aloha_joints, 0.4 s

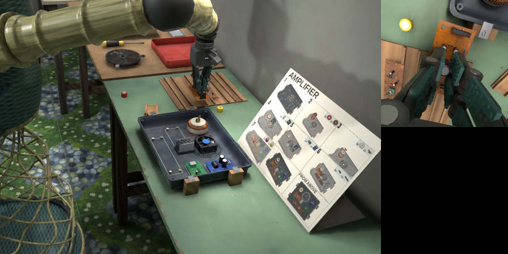R joints 113 22 58 100 110 65 -31, 734 7 110, 0 1 -100, -99 -13 0, 11. Torso joints 603. Base. Camera 365 -1292 822, 22 80 -55, 98 -21 8
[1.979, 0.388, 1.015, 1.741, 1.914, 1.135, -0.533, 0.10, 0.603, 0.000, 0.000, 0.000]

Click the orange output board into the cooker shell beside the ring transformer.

[2.051, 0.588, 0.950, 1.963, 1.848, 1.122, -0.536, 0.07, 0.603, 0.000, 0.000, 0.000]
